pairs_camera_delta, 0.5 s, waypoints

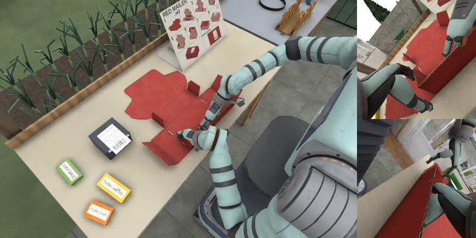R 131 17 963, -13 48 87, -66 61 -44, 80, tips 13 -7 104, 18 85 106, 4 86 105. L 42 96 852, -3 54 84, 74 58 -34, 67, tips 13 0 105, 18 -80 105, 4 -79 105. Base. Camera 829, 3 -54 -84

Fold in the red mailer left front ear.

R: position x=+1 y=+6 z=+8 rotation rx=+0.4 ry=+0.8 rz=-0.7 grip=-3 thumb thumb_x=+3 thumb_y=+4 thumb_z=+1 index index_x=+0 index_y=+1 index_z=+0 middle middle_x=+1 middle_y=+2 middle_z=+1 | L: position x=+22 y=-19 z=+13 rotation rx=+0.0 ry=+0.1 rz=+0.0 grip=-32 thumb thumb_x=+1 thumb_y=-23 thumb_z=-1 index index_x=+0 index_y=+17 index_z=+0 middle middle_x=+0 middle_y=+9 middle_z=+0 | base forward=+0 left=+0 turn_left=+0.0
